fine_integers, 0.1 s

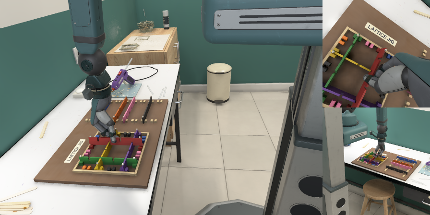R 421 116 807, -62 -2 -79, 79 2 -62, 0, tips 37 49 119, 21 49 122, 6 40 64. Base. Camera 38 565 1219, 39 -78 -50, -91 -40 -8
42138,11596,80704,-18166,-18710,6482,0,3697,4902,11939,2113,4887,12154,575,4026,6375,0,0,0

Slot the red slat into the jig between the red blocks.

42114,11583,80732,-18190,-18717,6507,0,3268,4813,12056,2080,4844,12155,578,4028,6365,-18,0,-1
